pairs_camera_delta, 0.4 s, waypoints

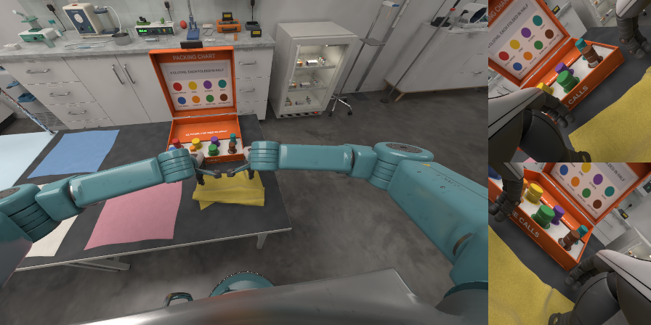R 19 26 603, 0 62 79, -14 -78 61, 47, tips 15 16 124, 21 78 125, 4 78 125. L -151 44 588, 0 62 79, 14 78 -61, 50, tips 15 -15 124, 21 -79 125, 5 -81 125. Base. Head -8 52. Camera 525, 0 -62 -79

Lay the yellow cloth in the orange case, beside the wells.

R: position x=+4 y=+6 z=-5 rotation rx=+0.0 ry=+0.0 rz=-0.1 grip=-1 thumb thumb_x=+0 thumb_y=+0 thumb_z=+0 index index_x=+0 index_y=+0 index_z=+0 middle middle_x=+0 middle_y=+0 middle_z=+0 | L: position x=+4 y=+5 z=-5 rotation rx=+0.0 ry=+0.0 rz=+0.1 grip=-1 thumb thumb_x=+0 thumb_y=+0 thumb_z=+0 index index_x=+0 index_y=+0 index_z=+0 middle middle_x=+0 middle_y=+2 middle_z=+0
